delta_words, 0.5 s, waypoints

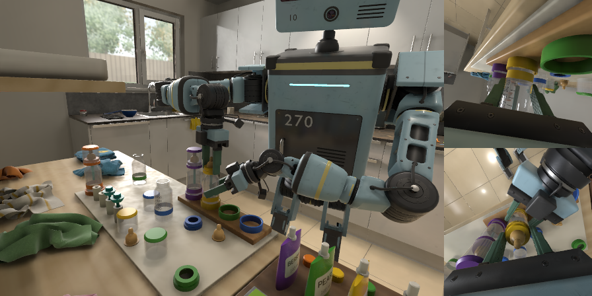R -26 232 665, 0 100 -1, 54 -1 -84, 50. L -23 305 664, -84 51 17, -21 -1 -98, 50. Base. Camera 380, 1 25 97, 100 -3 0

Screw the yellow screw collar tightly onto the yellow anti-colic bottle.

R down 2 away 2 cw 60 tipright 1 close 6 L right 0 tipaway 0 close 10
